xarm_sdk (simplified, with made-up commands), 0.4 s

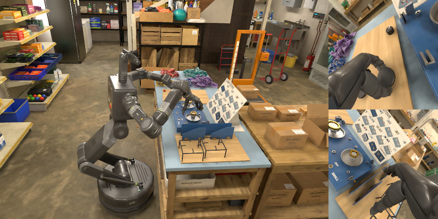R 392 -402 242, 0 0 -100, 99 17 0, 96, tips 15 -12 123, 21 106 124, 4 106 125, -13 107 122, -28 104 102. L 539 179 25, 0 0 -100, -100 -2 0, 54, tips 15 -13 124, 24 -82 125, 6 -81 125, -10 -40 63, -21 -40 57. Base. Camera -227 -1550 962, 31 82 -49, 94 -33 3
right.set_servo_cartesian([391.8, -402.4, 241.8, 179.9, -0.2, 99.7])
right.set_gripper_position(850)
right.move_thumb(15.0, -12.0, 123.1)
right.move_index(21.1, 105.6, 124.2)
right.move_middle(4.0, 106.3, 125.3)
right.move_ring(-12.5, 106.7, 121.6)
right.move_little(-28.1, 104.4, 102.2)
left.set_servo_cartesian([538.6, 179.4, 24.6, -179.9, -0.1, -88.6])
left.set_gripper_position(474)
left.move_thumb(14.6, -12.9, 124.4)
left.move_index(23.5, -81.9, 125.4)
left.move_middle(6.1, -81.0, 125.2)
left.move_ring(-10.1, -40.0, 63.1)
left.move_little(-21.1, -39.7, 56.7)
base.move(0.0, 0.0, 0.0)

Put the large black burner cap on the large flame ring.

right.set_servo_cartesian([391.9, -402.1, 241.9, 179.9, -0.2, 99.7])
left.set_servo_cartesian([539.9, 170.6, 55.5, -179.9, -0.1, -88.6])
left.set_gripper_position(343)
left.move_thumb(15.7, -28.5, 122.5)
left.move_index(23.5, -73.4, 124.5)
left.move_middle(6.1, -71.2, 123.4)
left.move_ring(-10.1, -40.0, 59.1)
left.move_little(-21.0, -39.7, 53.5)
